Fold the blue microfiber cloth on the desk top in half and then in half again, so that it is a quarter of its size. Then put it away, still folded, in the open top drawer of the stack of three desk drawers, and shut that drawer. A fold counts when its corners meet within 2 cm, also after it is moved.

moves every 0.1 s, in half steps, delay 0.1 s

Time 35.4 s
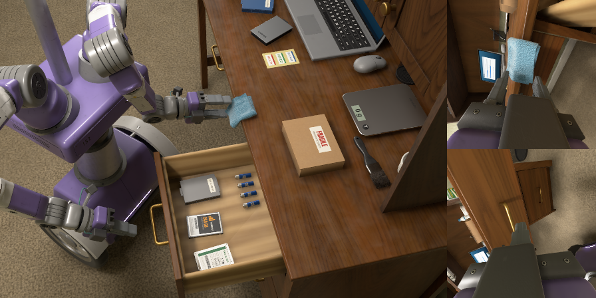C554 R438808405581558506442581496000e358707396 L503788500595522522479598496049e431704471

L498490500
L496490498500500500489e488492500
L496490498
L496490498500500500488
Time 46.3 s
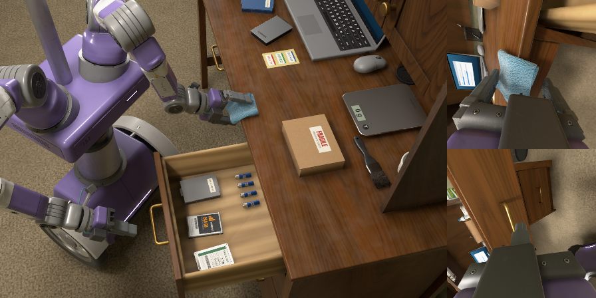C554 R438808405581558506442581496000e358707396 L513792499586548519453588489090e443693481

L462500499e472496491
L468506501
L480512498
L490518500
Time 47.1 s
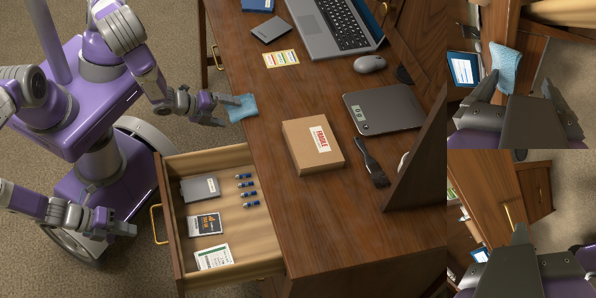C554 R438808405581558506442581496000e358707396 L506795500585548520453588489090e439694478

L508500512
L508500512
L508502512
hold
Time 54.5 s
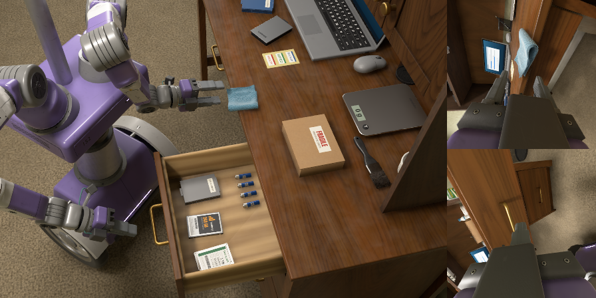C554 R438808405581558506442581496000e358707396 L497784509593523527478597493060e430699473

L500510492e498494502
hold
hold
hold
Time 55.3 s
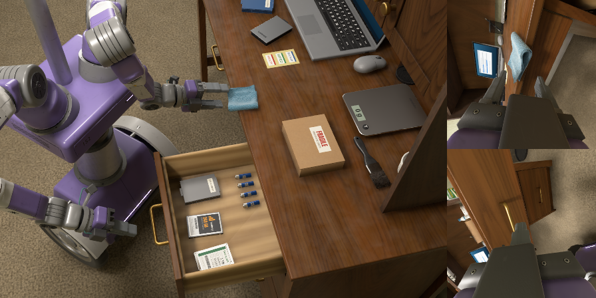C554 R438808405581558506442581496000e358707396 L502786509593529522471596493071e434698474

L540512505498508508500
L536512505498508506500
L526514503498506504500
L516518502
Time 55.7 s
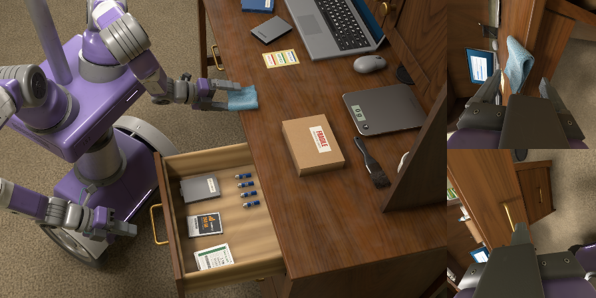C554 R438808405581558506442581496000e358707396 L509788510592534518467594493080e441698476

L508520500500502502500
L502522498
L500520498e502524490
L500518500e500522490
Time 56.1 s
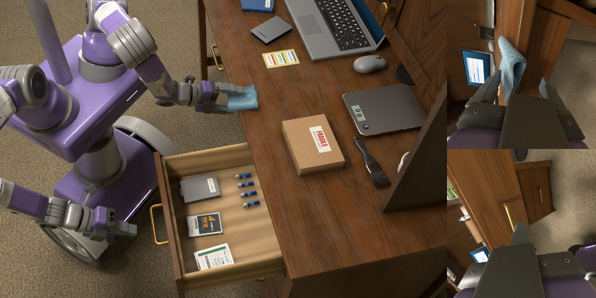C554 R438808405581558506442581496000e358707396 L511793510592535516466594493080e444703475

L500510498500494500500
L496504496500488500500
L492500492500486500500
L490502492500484500500
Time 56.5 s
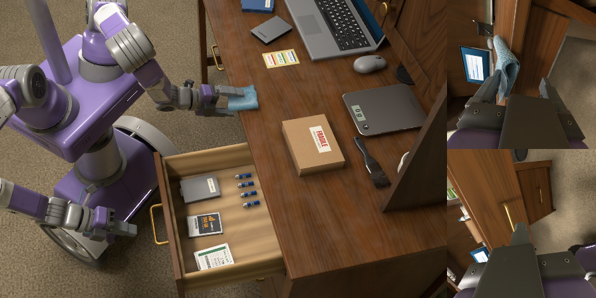C554 R438808405581558506442581496000e358707396 L510794509591534523467594491080e442704474

L492502492500484500500
L492500492500486502500
L494492494
L494482498500500502493
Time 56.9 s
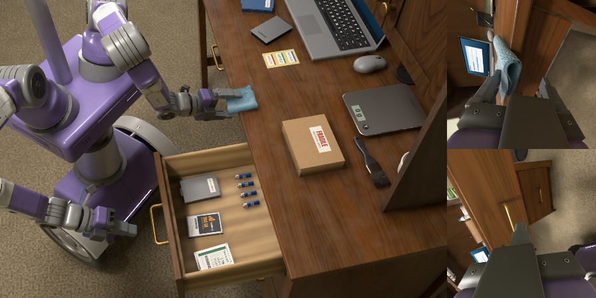C554 R438808405581558506442581496000e358707396 L508794508588535531467594488080e440702475

L492474498500504500500e482476504
L488472496500508500486
L486476496500512500500
L486480496500510500500
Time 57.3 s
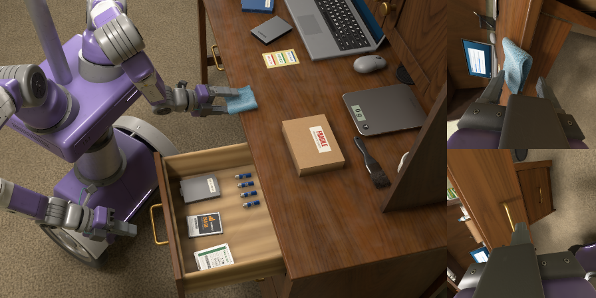C554 R438808405581558506442581496000e358707395 L506788507590535526466594490066e437697476

L490488496500506500500
L496496498
hold
hold
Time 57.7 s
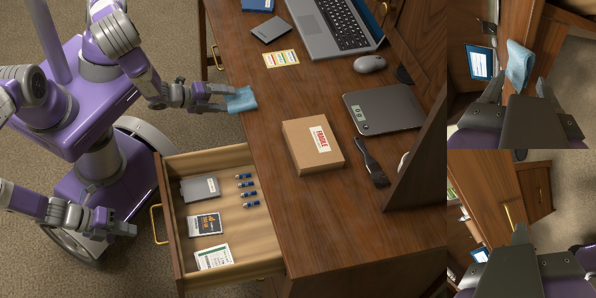C554 R438808405581558506442581496000e358707395 L505787507591535523466594491066e436695476

hold
L506498502500502498500
L514496504500504498500
L516496506
L516496504500504500484
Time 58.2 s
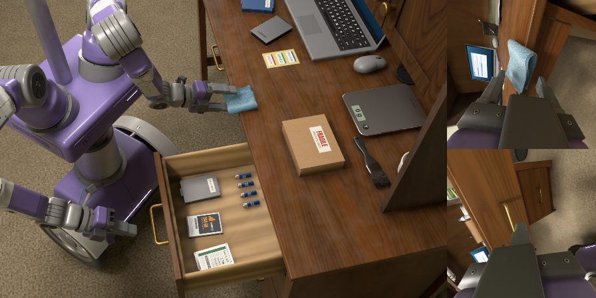C554 R438808405581558506442581496000e358707396 L506787507591534522467594492066e437695476

L512494502
L506492502500502500472
L500492500
L496492500500500500460
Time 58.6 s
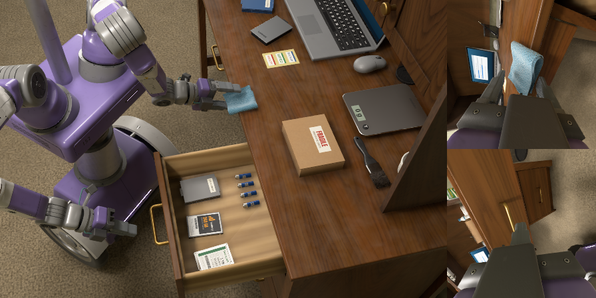C554 R438808405581558506442581496000e358707396 L509785508592534520467594492058e438694478

L494492498
L494494498500500500477
L492496498
L492498498500500498487
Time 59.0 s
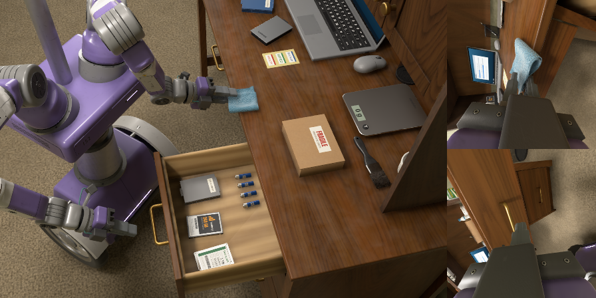C554 R438808405581558506442581496000e358707396 L508784508592534520467594492013e437692478

L494500498
L494502498
L494506498
L496510500
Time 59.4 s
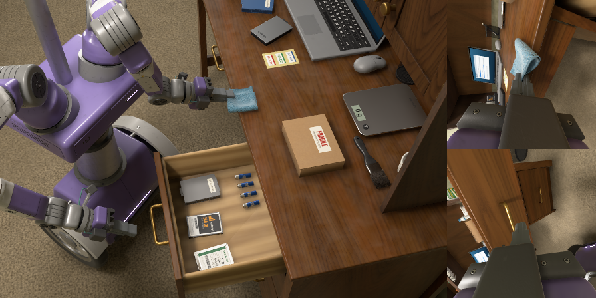C554 R438808405581558506442581496000e358707396 L506784507592534520467594492004e436693478

L498508500
hold
hold
hold
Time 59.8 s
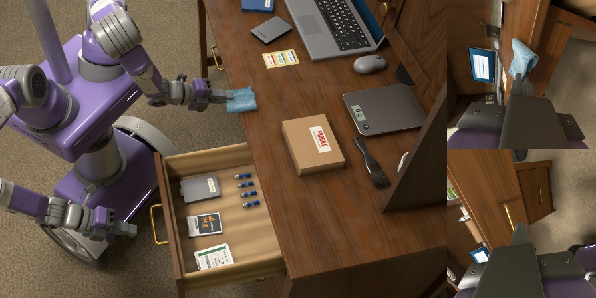C554 R438808405581558506442581496000e358707396 L506785507592533520468594492004e436694477

hold
L498486494
L496470488e476464515
L494456482e468452523
L493450476e467448529
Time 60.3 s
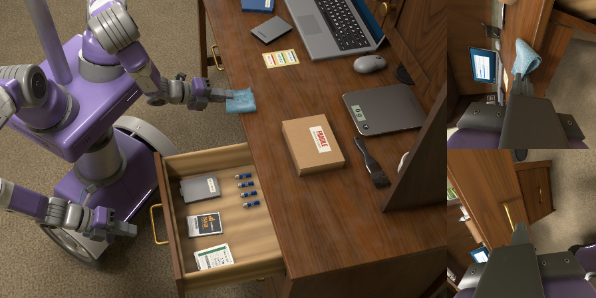C554 R438808405581558506442581496000e358707396 L505781505592534520467594492004e432688480

L493444464e463444533
L493438450e457444537
L493432434
L494432418500500502500
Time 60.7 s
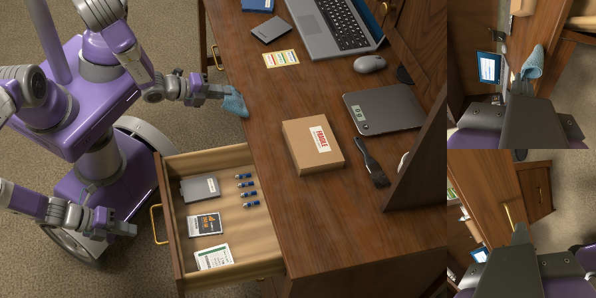C554 R438808405581558506442581496000e358707396 L503768496592534520467594492004e424676488

L500446402500506508500
L504464390500512514500
L507484382500518518500
L509500376500522522500
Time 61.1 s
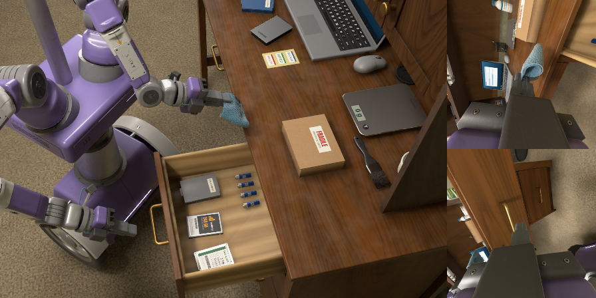C554 R438808405581558506442581496000e358707396 L503758478591539517461592493004e422671494

L511506376500522522500
L511508376498522522500
L509508374499522524500
L509510374499522524500
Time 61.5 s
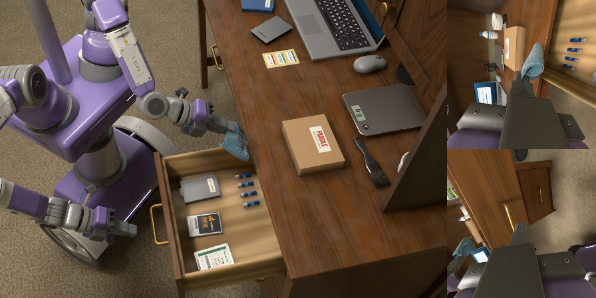C554 R438808405581558506442581496000e358707396 L505759448584555502445584501004e430674491

L511520380501524526500
L512534388501524524500
L516554412498516516500
L517572438498508506500
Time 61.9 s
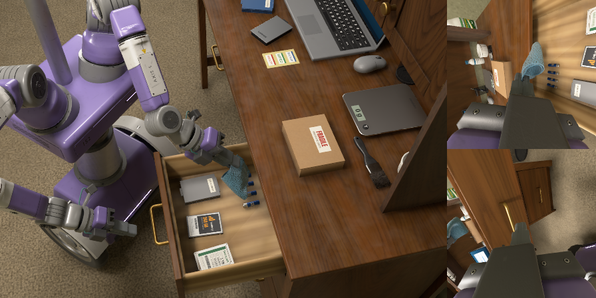C554 R438808405581558506442581496000e358707396 L507762425573567491433574510004e439681488

L517586464
L518592482
L516584492500502498500
L512568494
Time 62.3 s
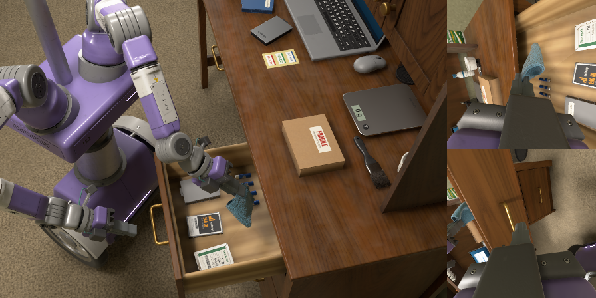C554 R438808405581558506442581496000e358707396 L512781416571569488432572511004e443699477

L508544496
L504526498
L502512500
hold
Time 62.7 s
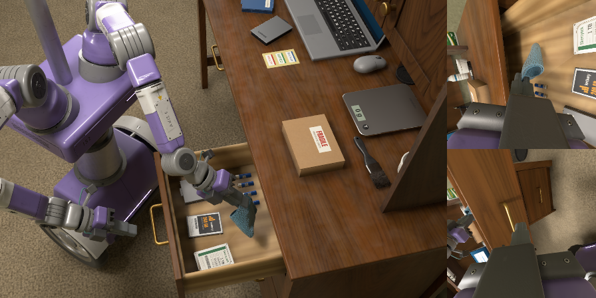C554 R438808405581558506442581496000e358707396 L513790415572569487432573512004e444704475

hold
hold
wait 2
L510516498
L520532496500500498500
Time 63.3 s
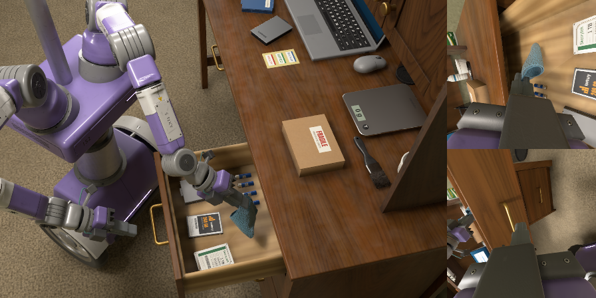C554 R438808405581558506442581496000e358707396 L513790415572569487432573512004e444704475

L530548495500500496500
L532552495500500496500
L530556495500500496500
L520556496
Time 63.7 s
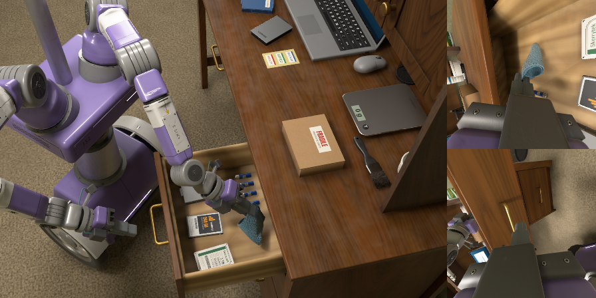C554 R438808405581558506442581496000e358707396 L520801414573567488434574512004e447714473

L504552500
L492548502
L484542502500500498500
L482536502
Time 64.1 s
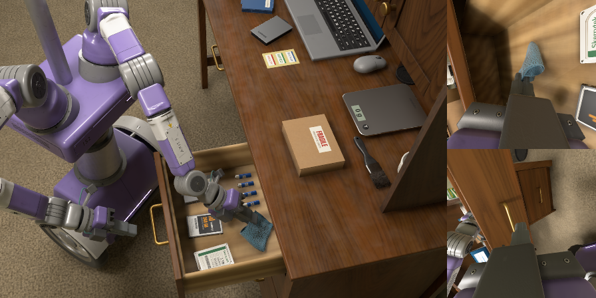C554 R438808405581558506442581496000e358707396 L520813414574566487435575512004e446726470

L478530502500500498500
L478524504500500498500
L480520504500500496500
L482516502
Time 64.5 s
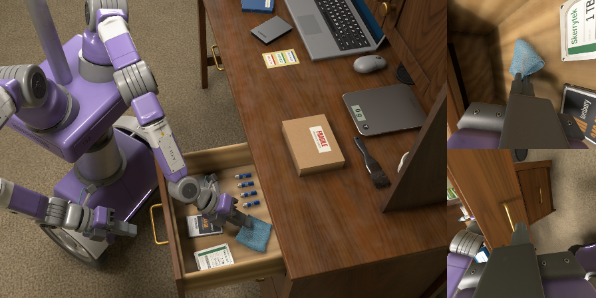C554 R438808405581558506442581496000e358707396 L515818414576564487437577511004e442729468

L490512502
hold
hold
hold
L500498500500500500516
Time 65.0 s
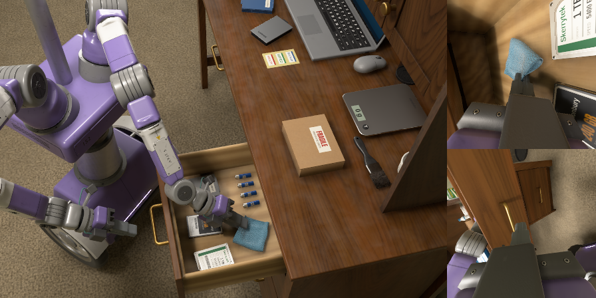C554 R438808405581558506442581496000e358707396 L514820415576564487437577511004e441730468

hold
L500500500
hold
hold
hold
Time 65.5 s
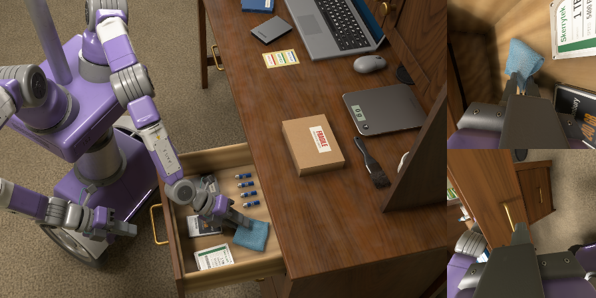C554 R438808405581558506442581496000e358707396 L514820415576564487437577511020e441730468

L498498500
L486490502
L474478505
L468466507500500500503
L470458505500500504522
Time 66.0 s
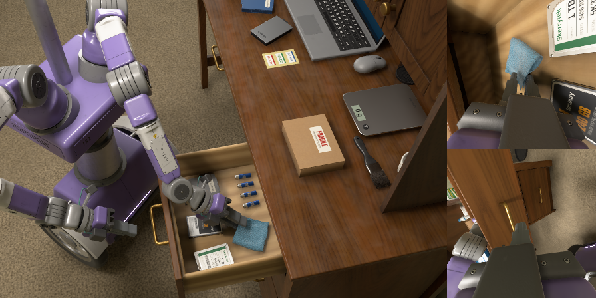C554 R438808405581558506442581496000e358707396 L510816415576564487437577511020e437724467

L480450504502500516500
L490444502505500526530
L498452502503502524500
L500468500502502516500
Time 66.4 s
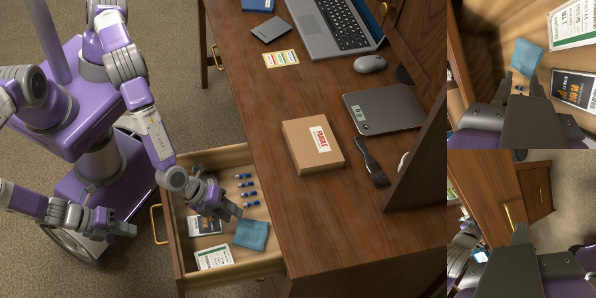C554 R438808405581558506442581496000e358707396 L507805416567573488428568513050e443710472

L500486500
hold
hold
R516500504 L494472500500500502500
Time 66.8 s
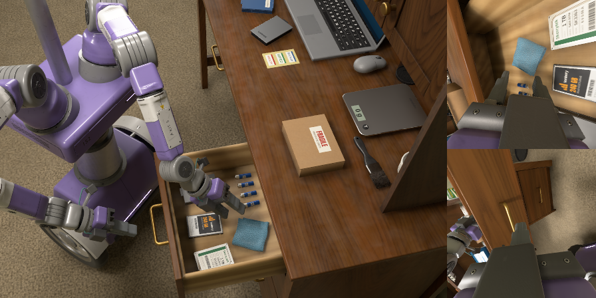C554 R438808405581558506442581496000e358707396 L506803416564576488425565514050e445708474

R532500507 L490440502500500506505
R542498509 L484412502500500508500
R544500509 L482400504502498508508
R548500509 L480392502502498508500
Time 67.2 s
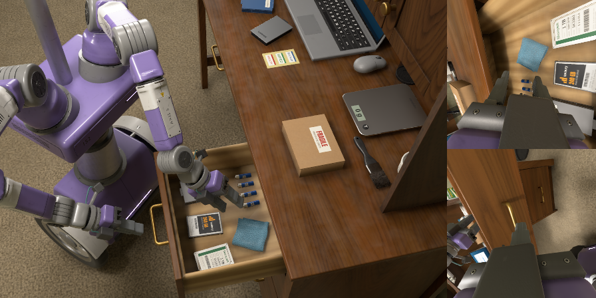C554 R444808407581558506442581496000e365708395 L504789417561579488423562514050e446696480

R552500511e540508497 L482396502502500508507
R564500517e550508499 L484410502502500506500
R588500522e574512502 L488432502502498506500
R603500526e582512506 L496460502
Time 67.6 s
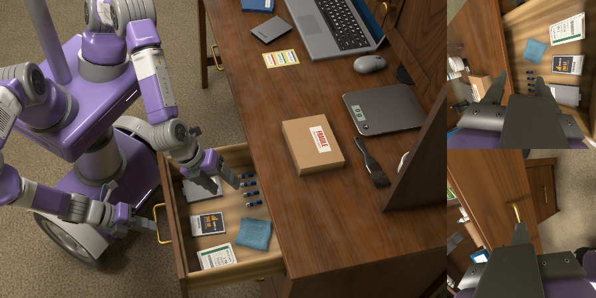C554 R455808409581559505441581496000e375709395 L499768417557582489420558514059e446686487

R601502526 L500478502
R599502526 L500490500
R599502526
R599502526
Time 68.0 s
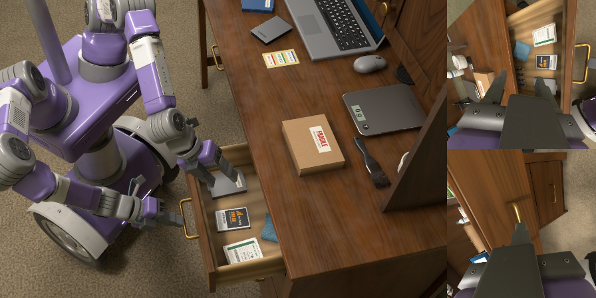C554 R472808412581559505442581496000e387710397 L499763417556582490419557514059e446685489

R599502526e570518523
R597502528e569522525
R597502528e569522529
R599502528502498500500e573518536
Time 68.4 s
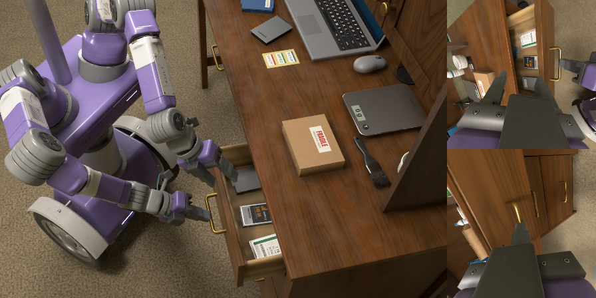C554 R493808417581559505442581496000e405713403 L499763417556582490419557514059e446685488

R599504530e575516544 L502502500
R595504528e573516548
R587504528e565518547
R571504525
